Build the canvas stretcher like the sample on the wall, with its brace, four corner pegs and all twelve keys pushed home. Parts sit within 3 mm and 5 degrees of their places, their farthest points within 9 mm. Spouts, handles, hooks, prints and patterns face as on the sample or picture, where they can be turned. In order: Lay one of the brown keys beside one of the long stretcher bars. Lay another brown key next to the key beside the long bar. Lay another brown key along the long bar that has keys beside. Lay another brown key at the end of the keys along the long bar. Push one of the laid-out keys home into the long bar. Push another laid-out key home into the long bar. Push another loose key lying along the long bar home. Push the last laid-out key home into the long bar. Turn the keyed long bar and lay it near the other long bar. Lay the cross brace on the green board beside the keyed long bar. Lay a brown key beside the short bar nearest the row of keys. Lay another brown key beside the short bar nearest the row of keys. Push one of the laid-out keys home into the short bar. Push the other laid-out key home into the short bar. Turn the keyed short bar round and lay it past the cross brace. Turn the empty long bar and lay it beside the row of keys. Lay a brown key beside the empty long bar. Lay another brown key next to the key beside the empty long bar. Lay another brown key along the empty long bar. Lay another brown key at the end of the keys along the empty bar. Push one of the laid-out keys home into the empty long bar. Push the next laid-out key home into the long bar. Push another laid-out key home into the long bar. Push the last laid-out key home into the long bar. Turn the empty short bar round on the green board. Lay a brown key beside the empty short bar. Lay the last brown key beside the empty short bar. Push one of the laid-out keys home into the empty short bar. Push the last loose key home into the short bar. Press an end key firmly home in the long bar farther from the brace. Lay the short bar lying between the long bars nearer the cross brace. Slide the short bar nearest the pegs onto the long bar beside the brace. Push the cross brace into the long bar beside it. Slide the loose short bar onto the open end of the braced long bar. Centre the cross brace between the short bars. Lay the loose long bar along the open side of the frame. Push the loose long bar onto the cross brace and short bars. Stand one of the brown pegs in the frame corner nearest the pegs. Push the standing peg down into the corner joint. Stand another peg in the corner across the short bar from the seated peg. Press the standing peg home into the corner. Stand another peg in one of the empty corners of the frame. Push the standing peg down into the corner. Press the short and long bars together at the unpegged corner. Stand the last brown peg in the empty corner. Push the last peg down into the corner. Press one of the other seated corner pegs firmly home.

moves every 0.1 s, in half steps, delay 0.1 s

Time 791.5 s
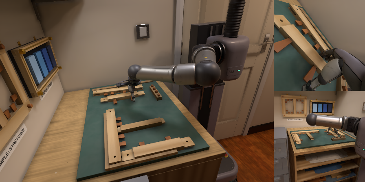C527 R486603435499600503479497598081t513489603i518587604m503589605r490590601e557550372

R501506501i500492501m500490501r500489501
R501502501t500494498i500497500m500497500r500493500
R500500506t499500500i500495501r500495500
R500498508t500512502i500489501m500496500r500497500
R499498511t500526503i500483501m500493500r500497500e490508504
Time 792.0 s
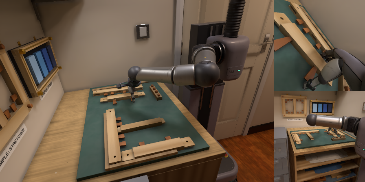C527 R485603435499600503479497598072t513494604i517578606m503580605r490578602e556550373

R499498514t501526502i500484500m500493500e490504504
Rt501526501i500480498m500489499r500495500e496502501
Rt501524500i499479497m500490499r500492500
Rt501524499i499480497
Rt501526499m500493499r500497500
